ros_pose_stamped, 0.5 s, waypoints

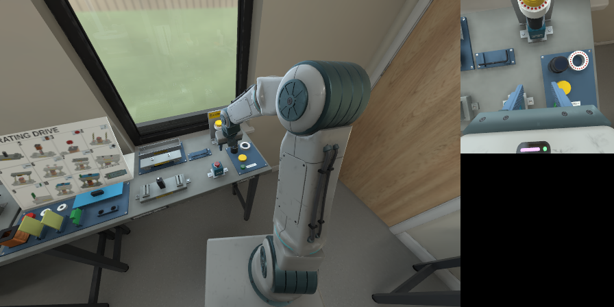R 546 124 906, 29 8 -95, 27 -96 0, 57. Base. Camera 4 145 1430, 69 -5 -73, -7 -100 0
pose: {position: {x: 0.5462, y: 0.1237, z: 0.9064}, orientation: {x: -0.980, y: -0.133, z: -0.149, w: 0.019}}
gripper: {position: 0.0574}
base: {forward: 0.0000, left: 0.0000, turn_left: 0.000}

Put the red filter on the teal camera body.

pose: {position: {x: 0.6071, y: 0.0812, z: 0.9051}, orientation: {x: -0.991, y: -0.135, z: -0.009, w: -0.003}}
